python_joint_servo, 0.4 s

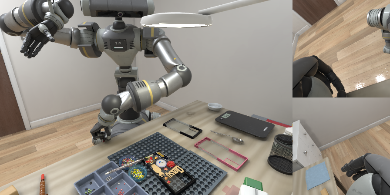R joints 132 54 -85 133 -116 102 -4, 603 -175 391, 71 38 -59, 20 -92 -35, 81, tips 13 -10 103, 18 89 104, 3 90 105, -11 90 102, -24 88 86. L joints 86 25 -88 87 -90 63 121, 560 -7 -3, 7 14 -99, 42 89 15, 0, tips 15 -34 89, 16 -45 90, 6 -37 56, -8 -35 50, -18 -34 45. Torso joints 175. Camera 1122 216 412, -93 -7 -35, -7 100 -1
right.servo_j([2.301, 0.942, -1.490, 2.318, -2.021, 1.783, -0.068])
right.gripper.move(0.081)
right.move_thumb(0.013, -0.010, 0.103)
right.move_index(0.018, 0.089, 0.104)
right.move_middle(0.003, 0.090, 0.105)
right.move_ring(-0.011, 0.090, 0.102)
right.move_little(-0.024, 0.088, 0.086)
left.servo_j([1.493, 0.435, -1.537, 1.523, -1.578, 1.096, 2.112])
left.gripper.move(0.000)
left.move_thumb(0.015, -0.034, 0.089)
left.move_index(0.016, -0.045, 0.090)
left.move_middle(0.006, -0.037, 0.056)
left.move_ring(-0.008, -0.035, 0.050)
left.move_little(-0.018, -0.034, 0.045)
torso.move(0.175)

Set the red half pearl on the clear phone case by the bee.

left.servo_j([1.480, 0.436, -1.485, 1.475, -1.491, 1.104, 2.023])
left.gripper.move(0.005)
left.move_thumb(0.015, -0.027, 0.091)
left.move_index(0.015, -0.052, 0.091)
left.move_middle(0.006, -0.037, 0.060)
left.move_ring(-0.008, -0.035, 0.053)
left.move_little(-0.017, -0.032, 0.048)
